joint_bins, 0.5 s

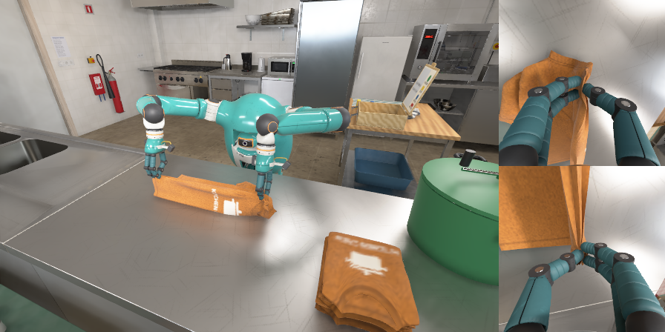R joints 118 65 -77 87 96 -88 48, 600 -209 101, 19 0 -98, 98 1 19, 0, tips 0 -6 143, 12 7 145, -12 8 145. L joints 120 67 -81 87 -83 86 48, 600 216 103, 19 0 -98, 98 0 19, 0, tips 0 8 143, 12 -8 145, -12 -9 146. Torso joints 408. Base. Camera 1237 402 576, -83 -30 -48, -34 94 -1

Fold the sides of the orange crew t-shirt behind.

119 103 117 82 129 137 103 0 128 128 128 128 128 128 128 128 128 114 102 123 81 127 122 102 0 128 128 128 128 128 128 128 128 128 129 128 128 128
